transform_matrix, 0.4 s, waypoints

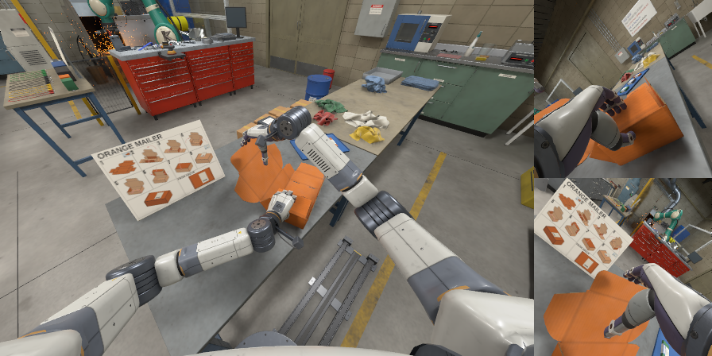R 661 20 1066, 17 17 -97, 69 68 24, 96, tips 15 -12 123, 21 106 124, 4 106 125, -13 107 122, -27 102 103. L 539 -108 888, 49 -28 -83, -72 41 -56, 46, tips 15 -16 124, 21 -78 126, 4 -78 125, -12 -78 122, -28 -80 109. Base. Head -2 45. Camera 131 -3 1459, 71 -3 -70, -4 -100 0
right matrix: -0.699 0.694 0.170 0.661 0.715 0.679 0.169 0.020 0.002 0.240 -0.971 1.066; gripper: 0.096; thumb: 0.015 -0.012 0.123; index: 0.021 0.106 0.124; middle: 0.004 0.106 0.125; ring: -0.013 0.107 0.122; little: -0.027 0.102 0.103
left matrix: -0.494 -0.718 0.491 0.539 -0.869 0.410 -0.276 -0.108 -0.003 -0.563 -0.827 0.888; gripper: 0.046; thumb: 0.015 -0.016 0.124; index: 0.021 -0.078 0.126; middle: 0.004 -0.078 0.125; ring: -0.012 -0.078 0.122; little: -0.028 -0.080 0.109
base: 0.000 0.000 0.000
head: -0.043 0.782

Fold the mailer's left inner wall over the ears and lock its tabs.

right matrix: -0.697 0.684 0.213 0.700 0.717 0.665 0.208 0.085 0.001 0.298 -0.955 1.014; thumb: 0.015 -0.012 0.124; middle: 0.004 0.106 0.126; little: -0.028 0.105 0.102
left matrix: -0.494 -0.719 0.489 0.538 -0.869 0.407 -0.281 -0.107 0.003 -0.564 -0.826 0.885; middle: 0.005 -0.075 0.126; little: -0.027 -0.080 0.109
head: -0.051 0.783
